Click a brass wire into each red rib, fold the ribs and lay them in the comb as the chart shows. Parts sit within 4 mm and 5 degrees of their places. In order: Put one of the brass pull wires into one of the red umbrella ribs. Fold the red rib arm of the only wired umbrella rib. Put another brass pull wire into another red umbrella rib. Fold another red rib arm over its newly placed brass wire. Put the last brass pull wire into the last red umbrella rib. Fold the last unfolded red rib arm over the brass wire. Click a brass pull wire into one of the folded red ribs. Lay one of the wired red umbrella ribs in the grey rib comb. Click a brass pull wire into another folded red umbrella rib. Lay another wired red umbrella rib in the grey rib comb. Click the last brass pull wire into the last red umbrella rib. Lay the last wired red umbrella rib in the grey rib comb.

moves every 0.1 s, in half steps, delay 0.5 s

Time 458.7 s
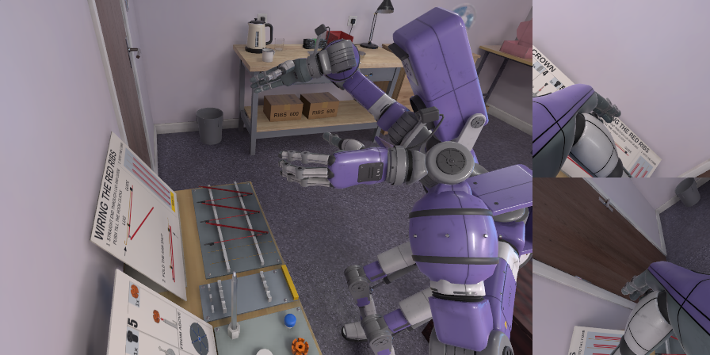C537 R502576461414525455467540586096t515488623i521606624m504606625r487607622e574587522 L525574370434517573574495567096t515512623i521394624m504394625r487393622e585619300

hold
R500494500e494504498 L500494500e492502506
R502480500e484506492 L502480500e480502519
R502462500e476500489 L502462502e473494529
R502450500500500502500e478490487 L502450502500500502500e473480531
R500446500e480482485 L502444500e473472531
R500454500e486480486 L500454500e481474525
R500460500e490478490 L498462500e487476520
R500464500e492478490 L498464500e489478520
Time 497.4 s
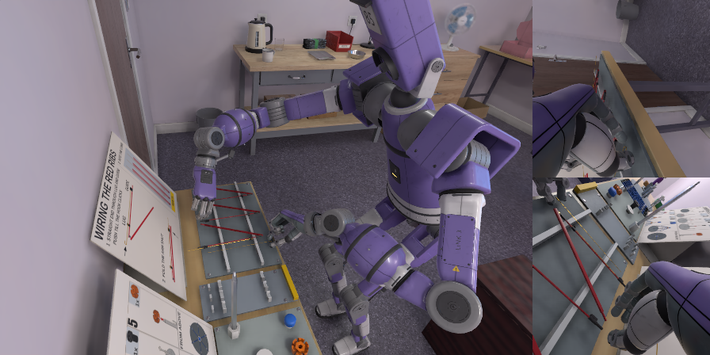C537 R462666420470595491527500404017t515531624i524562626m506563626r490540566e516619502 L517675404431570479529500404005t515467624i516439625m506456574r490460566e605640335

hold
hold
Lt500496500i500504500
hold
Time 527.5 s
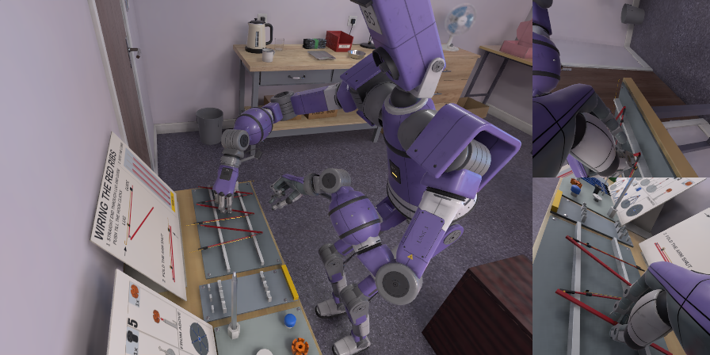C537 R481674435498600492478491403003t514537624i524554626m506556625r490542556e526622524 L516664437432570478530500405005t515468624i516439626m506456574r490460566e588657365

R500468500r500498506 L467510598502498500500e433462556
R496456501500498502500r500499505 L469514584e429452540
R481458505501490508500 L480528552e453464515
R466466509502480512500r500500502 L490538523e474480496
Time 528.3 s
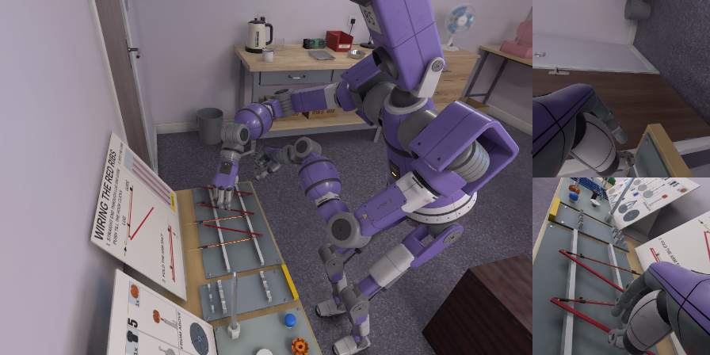C537 R480667435495600492481491402017t515531624i524563626m506563625r490540565e525619525 L503668476432570476533499406005t515468624i516439626m506456574r490460566e566651397

R451504513503470519500
R451504513505472519500
R453506513505472519500
R455506513503474517500
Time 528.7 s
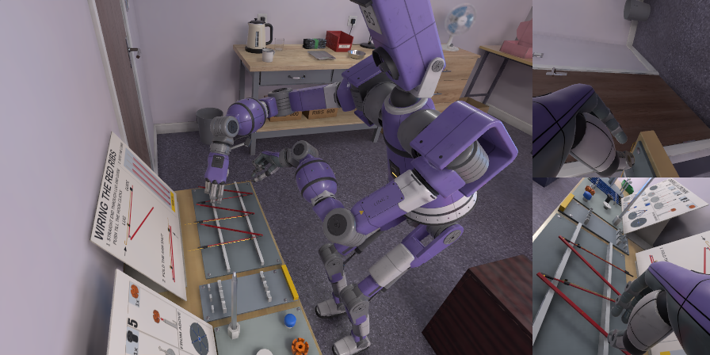C537 R470665438485599493502493400017t515531624i524563626m506563625r490540566e522617520 L502671476432570476533500406005t515468624i516439626m506456574r490460566e564650395

R470504508502484510500
R490500502501494504500
hold
hold
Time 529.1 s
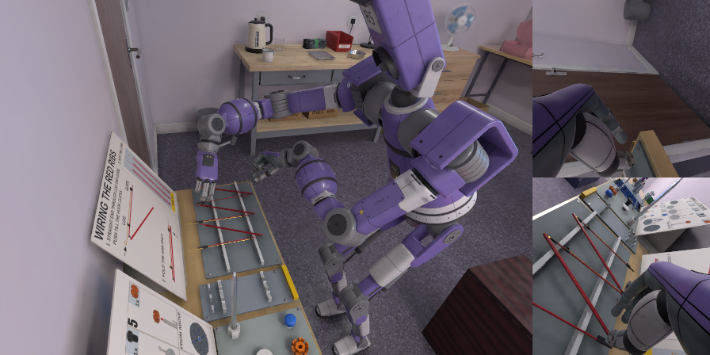C537 R460665440475596491523497403017t515531624i524563626m506563625r490540566e519617514 L502672476432570476533500406005t515468624i516439626m506456574r490460566e565650395

hold
L499504506500496500500e495496507
L498506512500492500500e492494515
L498510510e490492511
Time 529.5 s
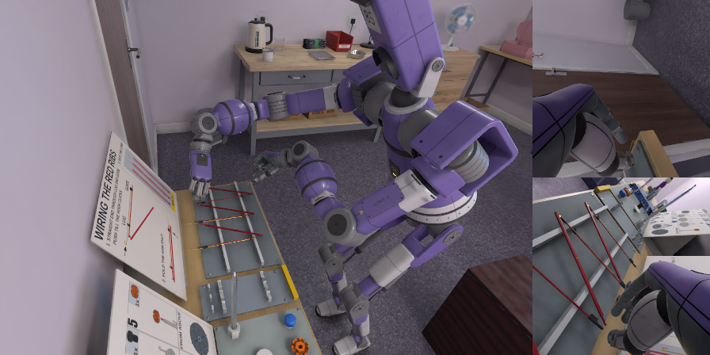C537 R456666442471595490531500405017t515531624i524563626m506563625r490540566e518617512 L502671476432570476533500406005t515468624i516439626m506456574r490460566e565650395

L497512504e490492500
L498512500e491492495
L500512500e491492495
L500508500e494494497
Le498498500
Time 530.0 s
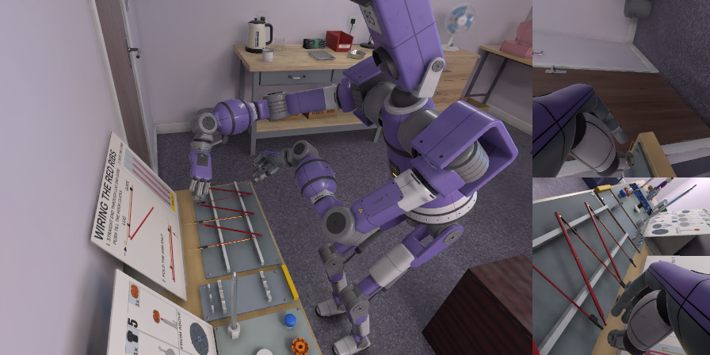C537 R456666442471595490531500405017t515531624i524563626m506563625r490540566e518617512 L502672478433570474536500407005t515468624i516439626m506456574r490460566e563649397

hold
hold
hold
hold
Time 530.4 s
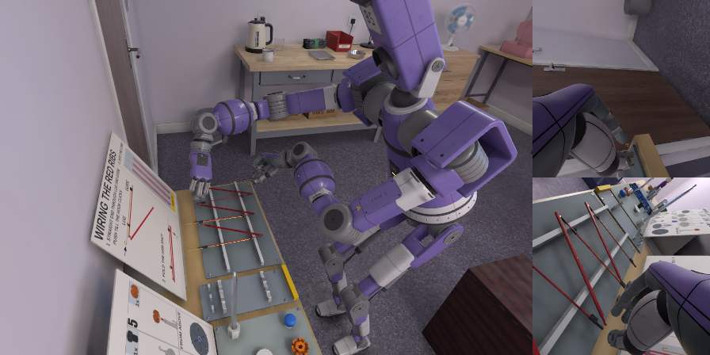C537 R456666442471595490531500405017t515531624i524563626m506563625r490540566e518617512 L502675478433570474536500407005t515468624i516439626m506456574r490460566e562647396

Lt500495500i500506500
hold
Lt500495500i501507500
Lt500495500i501506499
Lt500495500i501505499
Lt500495500
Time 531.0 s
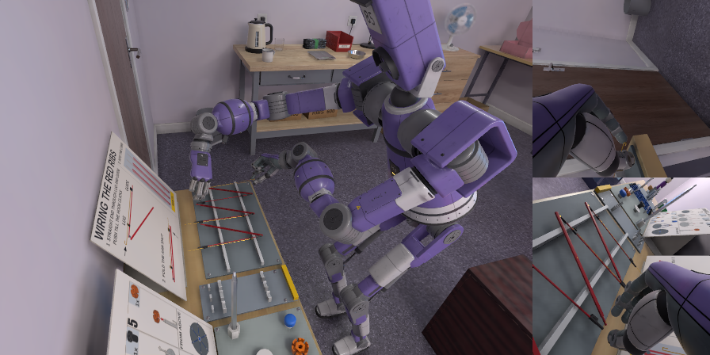C537 R456666442471595490531500405017t515531624i524563626m506563625r490540566e518617512 L502675478433570474536500407005t515468624i516439626m506456574r490460566e562647396

Lt500497499i500504499r500500499
Lm500500498r500500498
Lt501499499r500500497
L502500500t501498499m500500497
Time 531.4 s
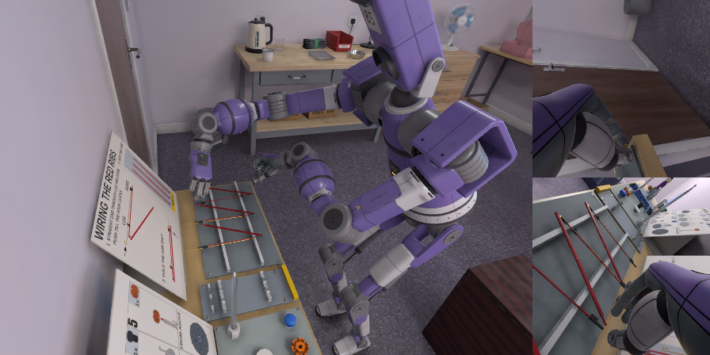C537 R456666442471595490531500405017t515531624i524563626m506563625r490540566e518617512 L502675478433570474536500407000t515461625i517447626m506456574r490460566e562647396

L506500503
L510500504
L513500506
L513500506
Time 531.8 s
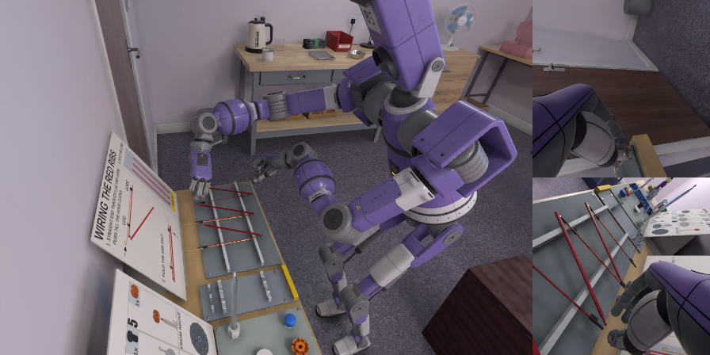C537 R456666442471595490531500405017t515531624i524563626m506563625r490540566e518617512 L502675478433570474536500407000t515461625i516448626m506456573r490460565e562647396

L513500506
L510496502499500506500
L509490497496504514500
L507486493493508521500
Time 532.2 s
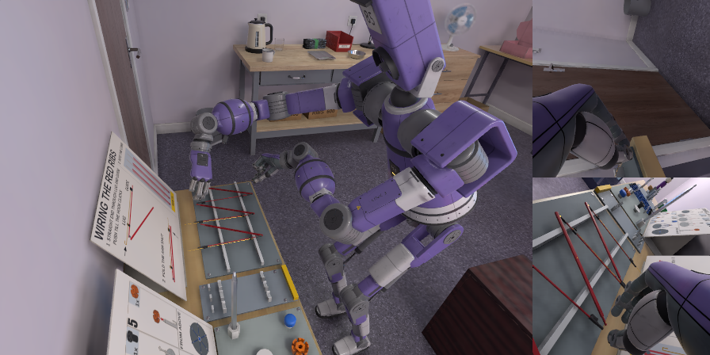C537 R456666442471595490531500405017t515531624i524563626m506563625r490540566e518617512 L503675478433570474536500407000t515461625i517448626m506456571r490460563e562648397

L505484491490508525500
L503486492491506521500
hold
hold
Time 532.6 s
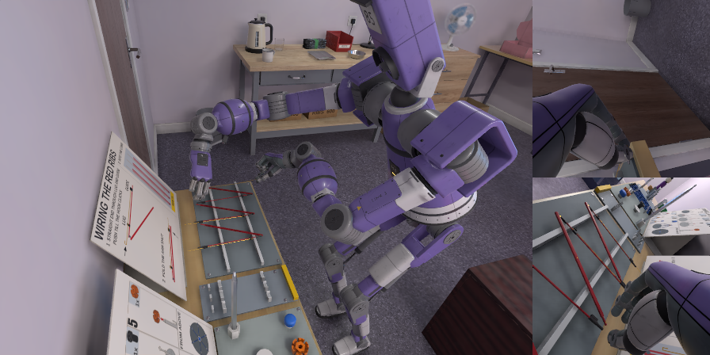C537 R456666442471595490531500405017t515531624i524563626m506563625r490540566e518617512 L506674479431568474536500407000t515461625i517448626m506456570r490460563e563649396

hold
L501500482500502498500e495496477
L504498460503502496500e497496457
L506498438503502492500e502496436
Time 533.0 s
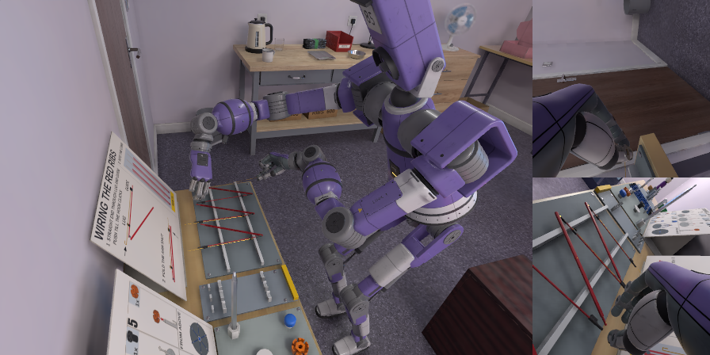C537 R456666442471595490531500405017t515531624i524563626m506563625r490540566e518617512 L506671478421555474531500405000t515461625i517448626m506456570r490460563e563649394

L507496428504502490500e507494426
L506496434501502492500e508490432
L505500442501502492500
L504508460
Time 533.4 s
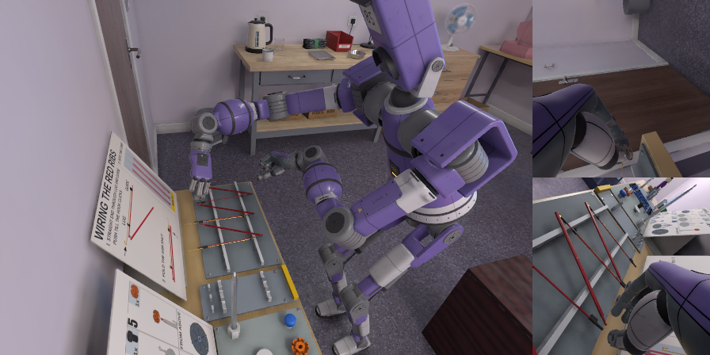C537 R456666442471595490531500405017t515531624i524563626m506563625r490540566e518617512 L506671475421555474530499405000t515461625i517448626m506456570r490460563e563648390

L502514476501500496500
L502512490
hold
hold
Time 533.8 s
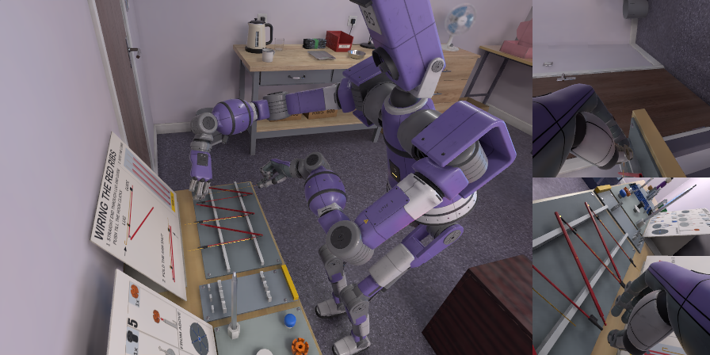C537 R456666442471595490531500405017t515531624i524563626m506563625r490540566e518617512 L508670462424560477529500404000t515461625i517448626m506456570r490460563e564647375

hold
L496502499499498504500
L494504499499498506500
hold
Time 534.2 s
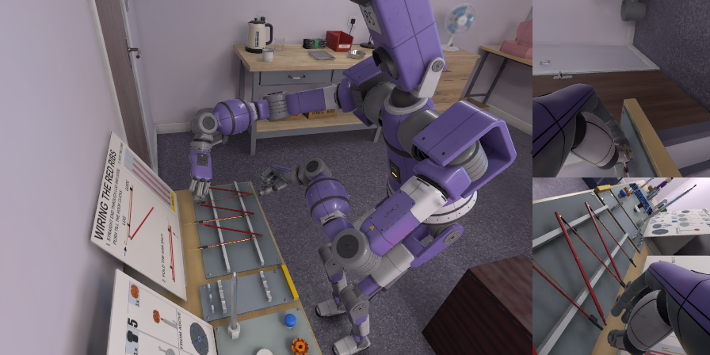C537 R456666442471595490531500405017t515531624i524563626m506563625r490540566e518617512 L508672457425562478528500404000t515461625i517448626m506456570r490460563e566647372

L498500502500500502500
hold
L500500500
hold
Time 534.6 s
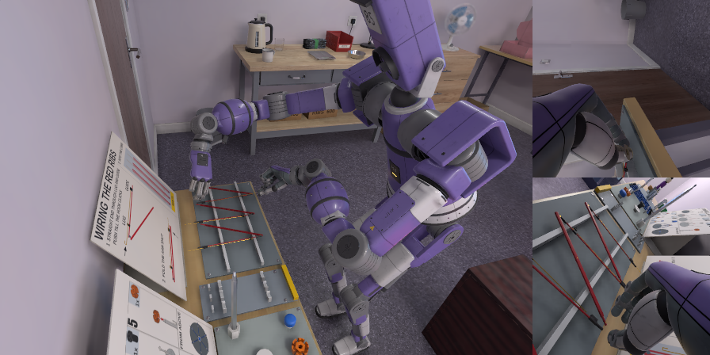C537 R456666442471595490531500405017t515531624i524563626m506563625r490540566e518617512 L508673457424561477529500404000t515461625i517448626m506456570r490460563e566647373

hold
L496500499
L492498497
hold
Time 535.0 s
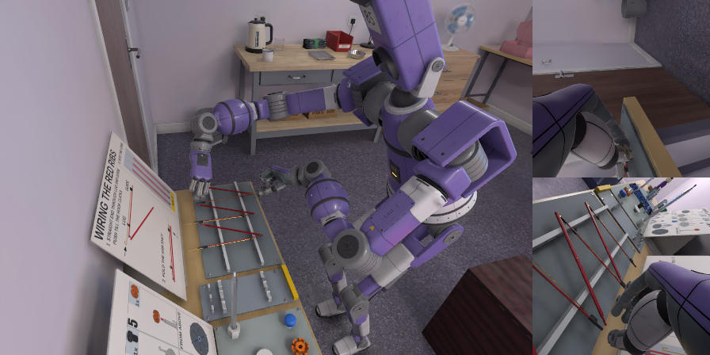C537 R456666442471595490531500405017t515531624i524563626m506563625r490540566e518617512 L507673457423560477529500404000t515461625i517448626m506456570r490460563e566648373

hold
hold
L500502502
L502502502
L502502502
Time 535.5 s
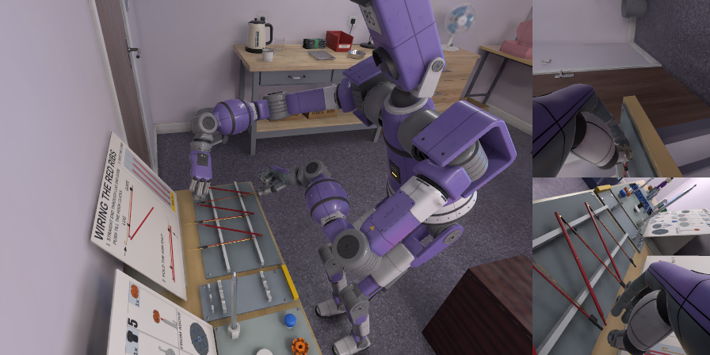C537 R456666442471595490531500405017t515531624i524563626m506563625r490540566e518617512 L506673457423560476529500404000t515461625i517448626m506456570r490460563e566647373

hold
hold
L496498497
L491498495
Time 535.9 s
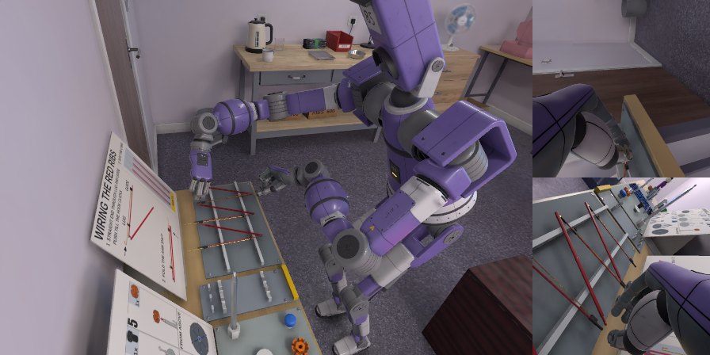C537 R456666442471595490531500405017t515531624i524563626m506563625r490540566e518617512 L506673457423560477529500404000t515461625i517448626m506456570r490460563e566647373

hold
L494500497
L498502500
L496506499
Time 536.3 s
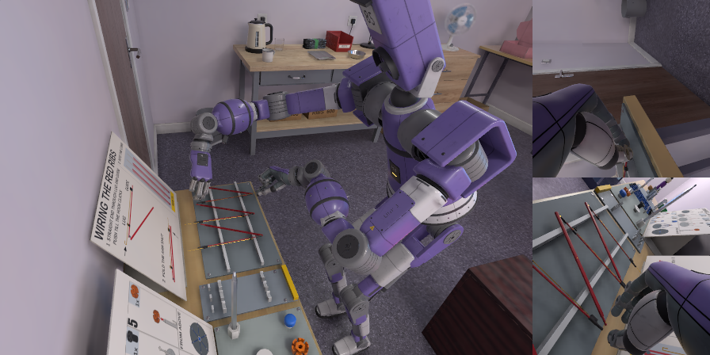C537 R456666442471595490531500405017t515531624i524563626m506563625r490540566e518617512 L506673457423560477529500404000t515461625i517448626m506456570r490460563e566647373

L498510500
L498512500
L500508500
hold
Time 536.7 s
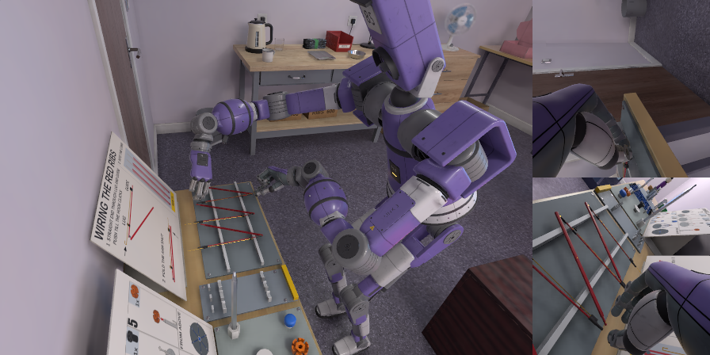C537 R456666442471595490531500405017t515531624i524563626m506563625r490540566e518617512 L505673456423560477529500404000t515461625i517448626m506456570r490460563e566647372

Lt499497499i500502499r500500499
hold
hold
hold
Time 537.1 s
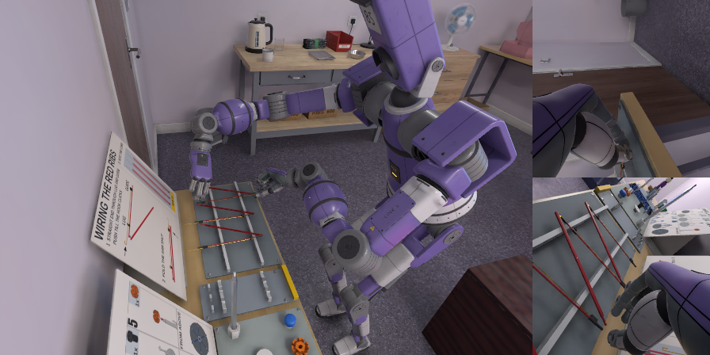C537 R456666442471595490531500405017t515531624i524563626m506563625r490540566e518617512 L505675456423560477529500404000t515461625i517448626m506456570r490460563e566647372

R520500517501512492500
R539500532502524484500 Lt500499500i500501500
R550500542501530480500e523492562 Lt500501500i500499500
R550498540501530478500 Lt500502500i500499500
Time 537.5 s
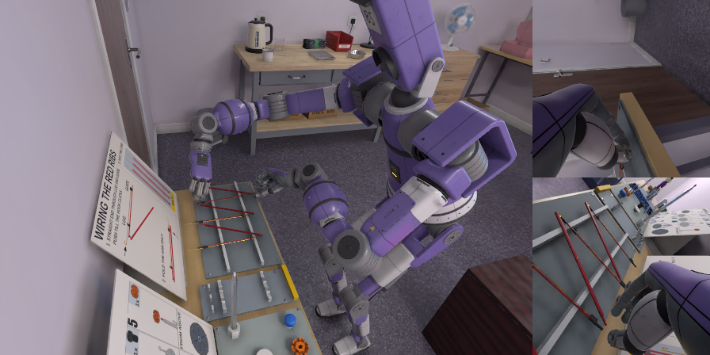C537 R456666442471595490531500405017t515531624i524563626m506563625r490540566e518617512 L505675456423560477529500404000t514461624i517448625m506456570r490460562e566647372

R550498540501530478500 Lt500502500i500498500
R550500540501530478500 L502500500t500503500i499497500
R548502540501528478500 L510492500t501506500i499493500m500500501r500500501
R546508540501528478500 L523482495501500496500t501504500i499493500m500500502r500500503
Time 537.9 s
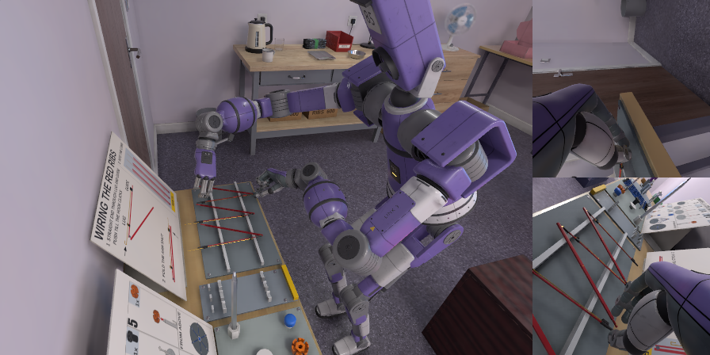C537 R463666447478597495517499402017t515531624i524563626m506563625r490540566e522616520 L505675456423560477529500404000t514461625i516447626m506456570r490460562e566647372

R532522527500520484500 L530466478504500490500m500500502
R516536513 L530454460504500486500m500500502r500500502e497476457
R506536503500502498500 L527452454504500486500m500500502r500500501e495472453
R500528500 L523458457504500486500r500500501
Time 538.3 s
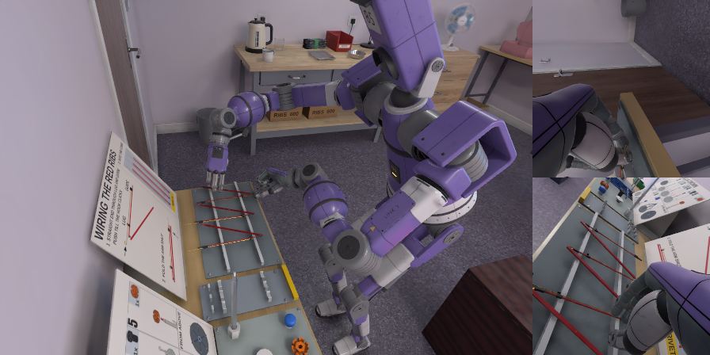C537 R474666455493600499496499400017t515531624i524563626m506563625r490540566e528615531 L505674456423560477529500404000t514465624i516444626m506456571r490460562e567648372

R500516500 L514476474502500490500
hold
hold
L500500500
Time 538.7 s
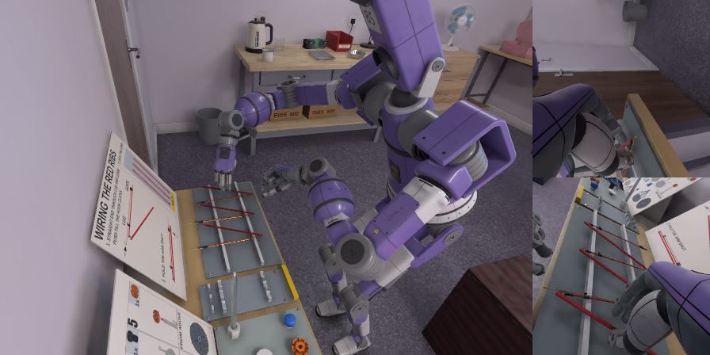C537 R479672459500600500486500401017t515531624i524563626m506563625r490540566e531616535 L512666450428566479529500404004t515467624i515439626m506456574r490460565e566644365

Rt500502500i500496500m501497500
Rt500504500i500494500m501495500
Rt500504500i500494500m500495500
Rt500504500i500494500m500495500
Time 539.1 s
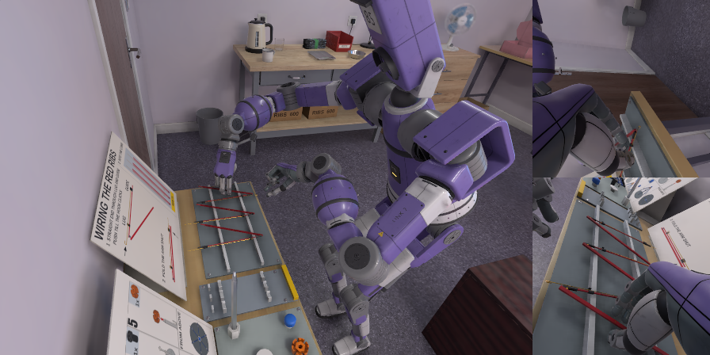C537 R479674459500600500486500401017t515531624i524563626m506563625r490540566e531616535 L514663447431570479529500404005t515467624i515439626m506456574r490460566e566642362

Rt500504500i500494500m500495500
Rt500504500i500494499m500495500
Rt500502500m500495500
Rt500504499m500499499
Rt501509497i499496499m499498498r500500498
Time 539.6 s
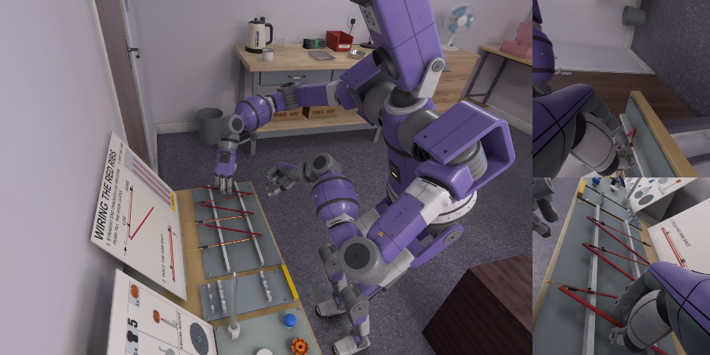C537 R479674459500600500486500401008t515535624i524557626m506558625r490540566e531616535 L514663447431570479529500404005t515467624i515439626m506456574r490460566e566642362

Rt501513495i498495498m499497497r500500497
Rt501511496m499495497r500500497
Rt501511496i498493497m500494497r500500497
Rr500500497
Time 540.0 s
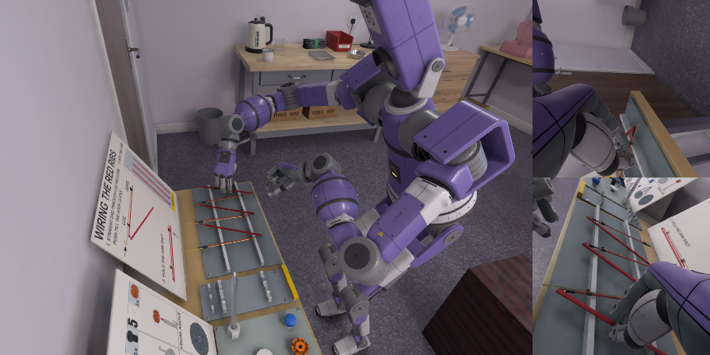C537 R479674459500600500486500401002t515536625i524552626m507553626r490540566e531616535 L514663447431570479529500404005t515467624i515439626m506456574r490460566e566642362

Rr500500497
hold
R500498500r500501497
R500488500
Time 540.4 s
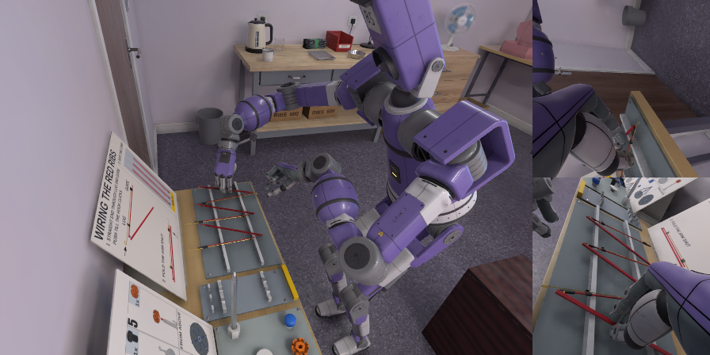C537 R479674459500600500486500401000t515538624i524553626m506554625r490540563e531616535 L514663447431570479529500404005t515467624i515439626m506456574r490460566e566642362

R498474500503502496500
R492460501504502486500t502512496r500501498
R484450500508502475500
R480452501511500467500
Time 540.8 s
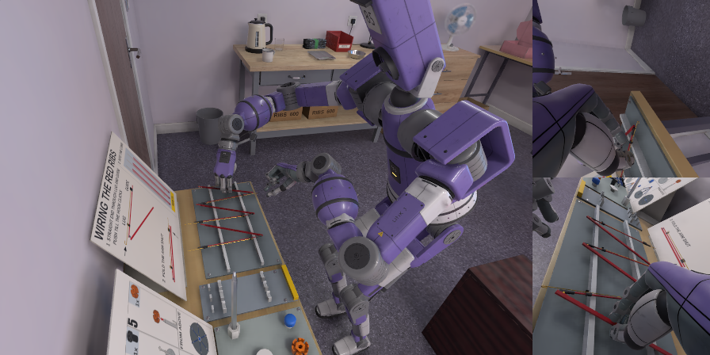C537 R479674459500600500486500401000t515538624i524552625m506553625r490541559e531616535 L514663447431570479529500404005t515467624i515439626m506456574r490460566e566642362

R482462501511500465500e458478447
R485472504512500463500
R489478504511500465500
R494488501508500477500
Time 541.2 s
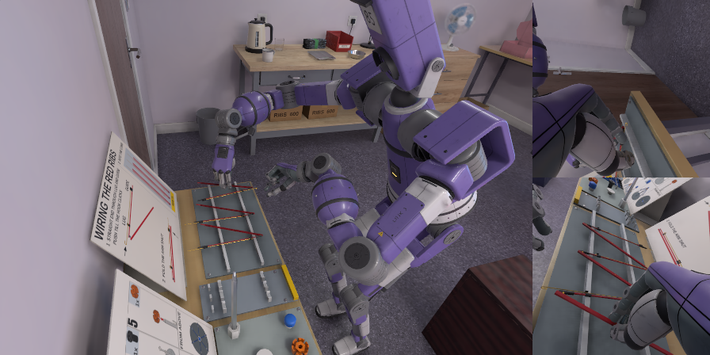C537 R478666460509600503485504401000t515538624i524552625m506553625r490542556e528614532 L514663447431570479529500404005t515467624i515439626m506456574r490460566e566642362

hold
hold
R500500502
hold
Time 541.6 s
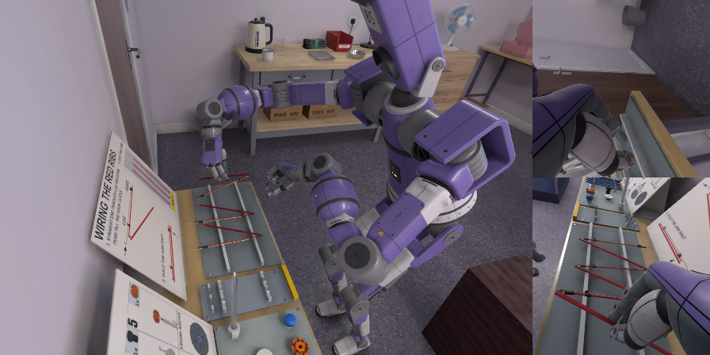C537 R475659461534593510488515402000t515538624i524552625m506553625r490542556e520610520 L514663447431570479529500404005t515467624i515439626m506456574r490460566e566642362

R500502500500500502500
R500508500496500514500
R502516500492500523500
R502520500491500529500
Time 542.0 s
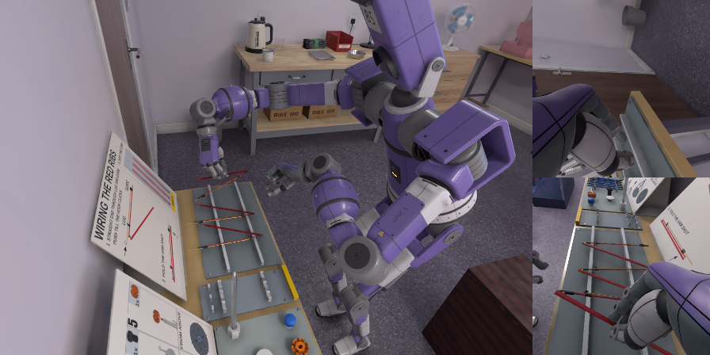C537 R475659461537592511488517402000t515538624i524552625m506553625r490542556e519610519 L514663447431570479529500404005t515467624i515439626m506456574r490460566e566642362

R502522500489500531500
R502524500489500533500
R502526502489500531500
R500530500491500529500
R500528500492500527500
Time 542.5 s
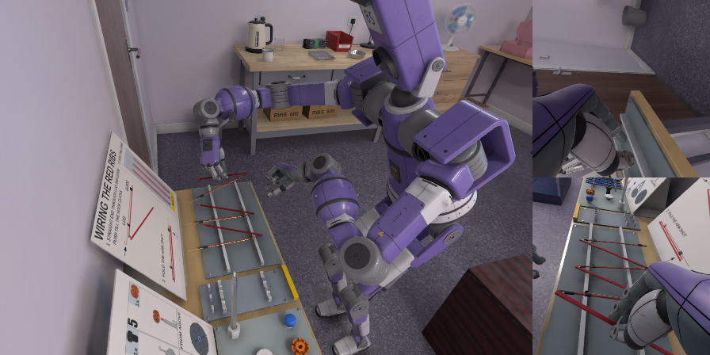C537 R475661461527596508487512402000t515538624i524552625m506553625r490542556e522612524 L514663447431570479529500404005t515467624i515439626m506456574r490460566e566642361

R500518500
R500506500497500506500
hold
hold
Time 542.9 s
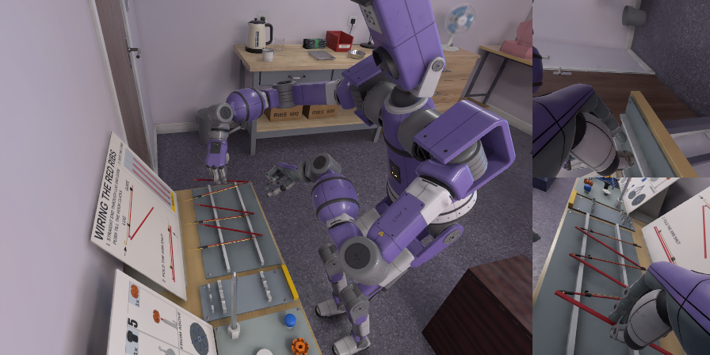C537 R474666460505600502485502401000t515538624i524552625m506553625r490542556e529614533 L514663447431570479529500404005t515467624i515439626m506456574r490460566e566642361

R497512508493508493500
R494522511488514488500
R496524512491512491500
R499516504e498500500
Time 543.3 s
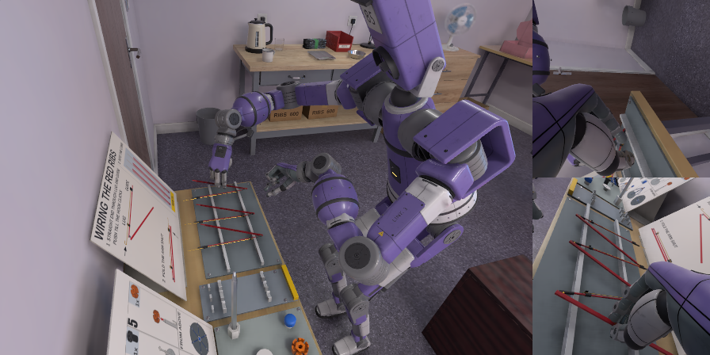C537 R474669460495600498485498401000t515538624i524552625m506553625r490542556e531615535 L514663447431570479529500404005t515467624i515439626m506456574r490460566e566642361

R500510500
R498506500500500500500
hold
hold
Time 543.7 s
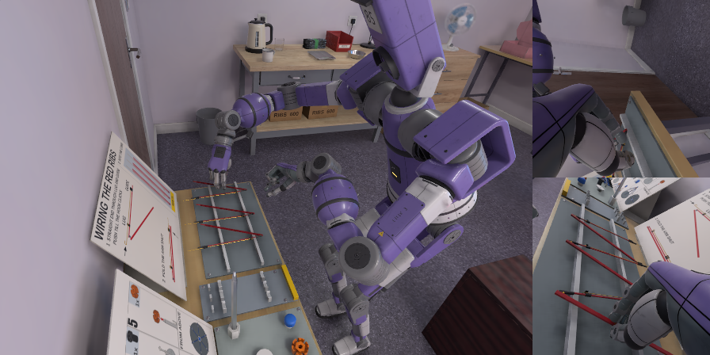C537 R473672461500600493479493403000t515538624i524552625m506553625r490542556e532617535 L514663447431570479529500404005t515467624i515439626m506456574r490460566e566642362

hold
hold
hold
hold
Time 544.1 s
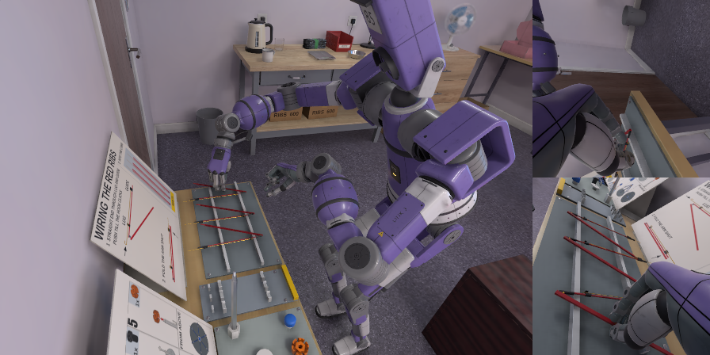C537 R473674462500600493478493403000t515538624i524552625m506553625r490542556e532617535 L514663447431570479529500404005t515467624i515439626m506456574r490460566e566642362

hold
hold
hold
hold
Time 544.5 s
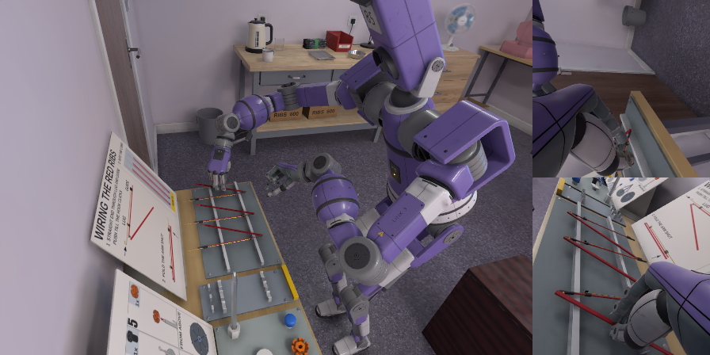C537 R473674462500600493478493403000t515538624i524552625m506553625r490542556e532617535 L514663447431570479529500404005t515467624i515439626m506456574r490460566e566642362

hold
hold
hold
hold
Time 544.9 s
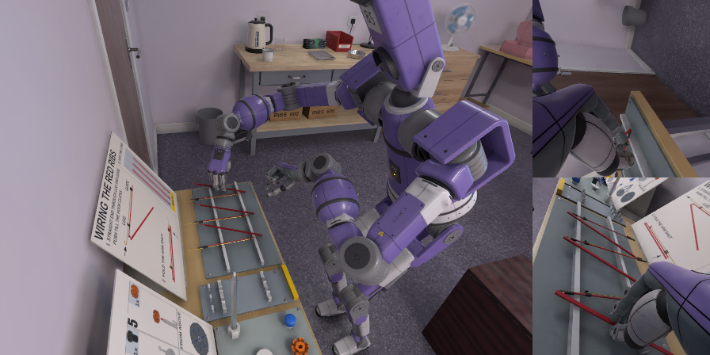C537 R473674462500600493478493403000t515538624i524552625m506553625r490542556e532617535 L514663447431570479529500404005t515467624i515439626m506456574r490460566e566642362

Rt502507498i499497499m500497499r500501500
Rt500501500i500499500m500499500r500501500
Rt500499500i500501500m500501500r500499500
Rt500498500i500501500m500502500r500499500
Rt500498500i500502500m500502500
Rt500498500i500503500m500503500
Rt500494500i500509500m500507500r500499503
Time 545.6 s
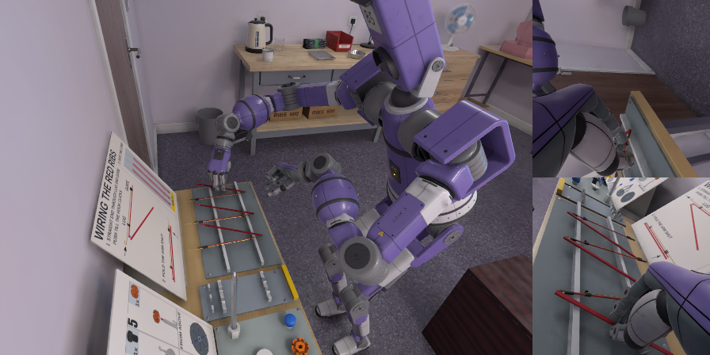C537 R473674462500600493478493403001t515537624i524553626m507554625r490543556e532617535 L514663447431570479529500404005t515467624i515439626m506456574r490460566e566642362

Rt500496500r500499505
Rt500498500r500499507
Rr500499506
Rr500500505
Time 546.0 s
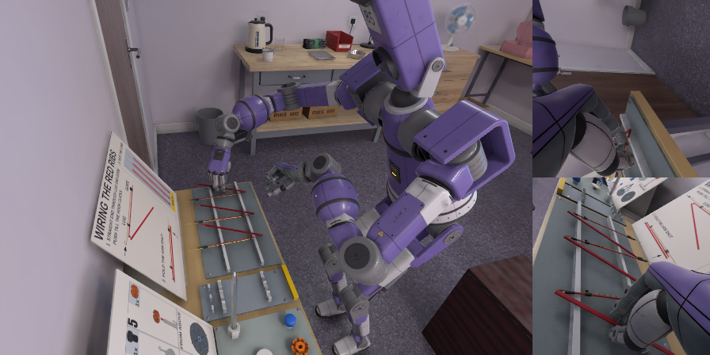C537 R473674462500600493478493403006t515535624i524555626m507556625r490542556e532617535 L514663447431570479529500404005t515467624i515439626m506456574r490460566e566642362

hold
hold
hold
R500496500
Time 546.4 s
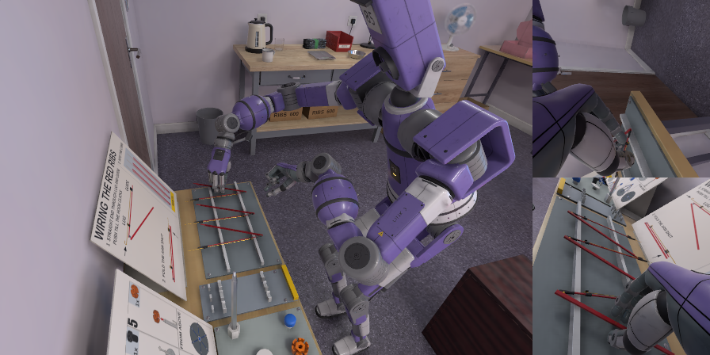C537 R473674462500600493478493403017t515531624i524563626m507562625r490540563e532617535 L514663447431570479529500404005t515467624i515439626m506456574r490460566e566642362

R500490500
R500482500
R500476500
R500470498
R500466498
R500472500
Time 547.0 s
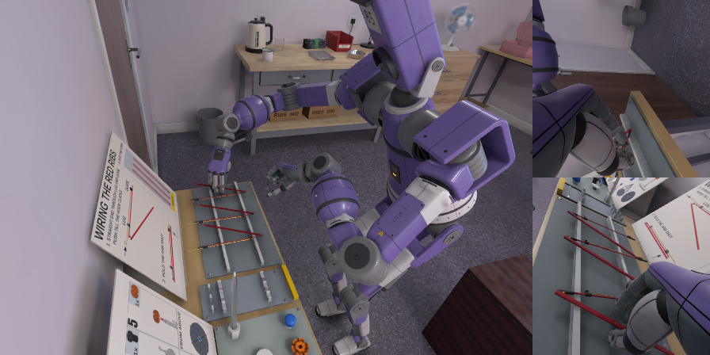C537 R473674462500600493478493403017t515531624i524563626m507562625r490541566e532616535 L514663447431570479529500404005t515467624i515439626m506456574r490460566e566642362

hold
hold
R500500500
hold
